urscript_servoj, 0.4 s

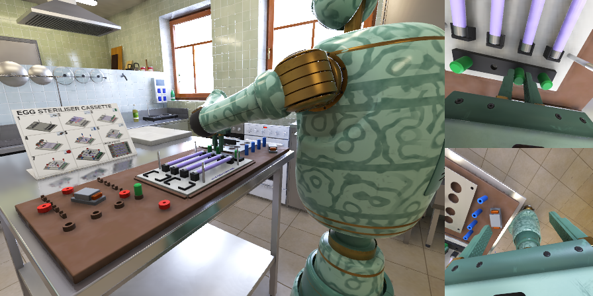R joints 138 64 -124 112 -106 106 -136, 425 -338 212, 0 0 -100, -57 -82 0, 110. L joints 76 8 -65 70 108 -128 19, 547 45 68, 0 0 -100, 99 17 0, 19. Torso joints 337. Base. Camera -160 669 323, 71 -65 -26, -68 -73 -3
servoj([2.4154, 1.1145, -2.1686, 1.9528, -1.8560, 1.8510, -2.3768]) # right
rq_move(0) # right
servoj([1.3198, 0.1444, -1.1275, 1.2244, 1.8773, -2.2266, 0.3367]) # left
rq_move(210) # left
set_torso([0.337])
set_base([0.000, 0.000, 0.0000])

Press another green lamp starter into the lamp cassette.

servoj([2.4128, 1.1107, -2.1682, 1.9471, -1.8542, 1.8499, -2.3788]) # right
servoj([1.2994, 0.1390, -1.1257, 1.2084, 1.8412, -2.2021, 0.3090]) # left
rq_move(254) # left
set_base([0.000, 0.000, 0.0002])
